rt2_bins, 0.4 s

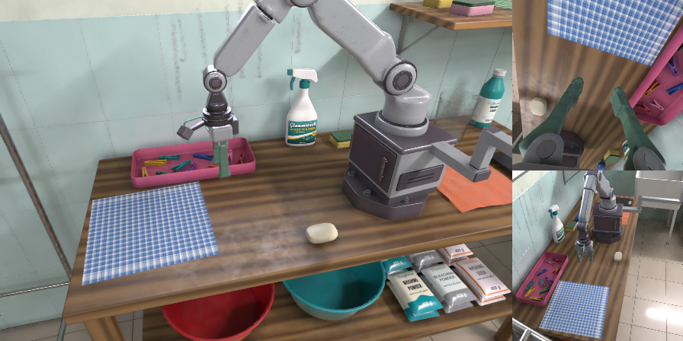R 451 -79 150, 0 0 -100, -2 -100 0, 46. Camera 607 623 622, -27 -78 -57, -94 33 0

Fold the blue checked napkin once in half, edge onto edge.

0 178 154 83 129 127 125 192
